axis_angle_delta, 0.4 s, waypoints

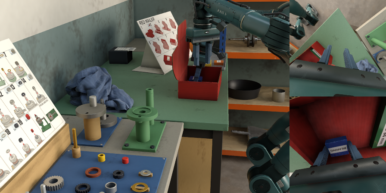R 464 6 35, 21 0 -98, 1 100 0, 55. L 415 325 199, 0 -1 -100, 78 62 -1, 37. Base. Camera 310 1572 523, 23 -91 -34, -97 -24 -3

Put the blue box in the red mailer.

right position: 0.0 0.0 -1.3; rotation: 0.28 -0.54 0.79 0.2; gripper: 7.0
left position: 0.0 0.0 0.0
base: 0.0 0.0 0.0
